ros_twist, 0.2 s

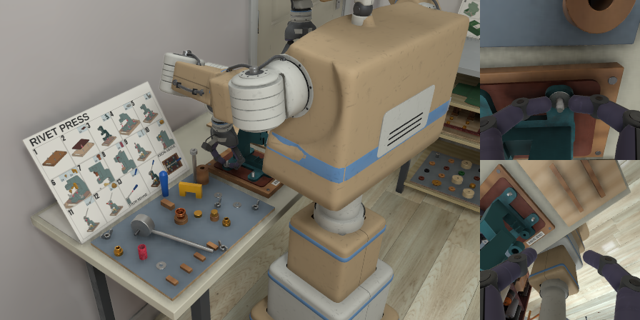R 322 -198 286, -15 9 -98, -50 -87 0, 53, tips 0 -35 146, 0 35 147. L 394 29 28, 2 -12 -99, 98 17 0, 17, tips 0 17 129, 0 -16 130. Base. Camera -500 814 853, 60 -57 -56, -68 -73 0

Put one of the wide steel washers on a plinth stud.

right_twist: {linear: {x: 0.000, y: 0.000, z: 0.000}, angular: {x: 0.00, y: 0.00, z: 0.00}}
right_gripper: {position: 0.053}
right_thumb: {thumb_x: 0.000, thumb_y: 0.000, thumb_z: 0.000}
right_index: {index_x: 0.000, index_y: 0.000, index_z: 0.000}
left_twist: {linear: {x: 0.003, y: -0.003, z: -0.001}, angular: {x: 0.00, y: 0.00, z: 0.00}}
left_gripper: {position: 0.013}
left_thumb: {thumb_x: 0.000, thumb_y: 0.006, thumb_z: 0.005}
left_index: {index_x: 0.000, index_y: -0.014, index_z: 0.008}
cmd_vel: {linear: {x: 0.000, y: 0.000}, angular: {z: 0.00}}
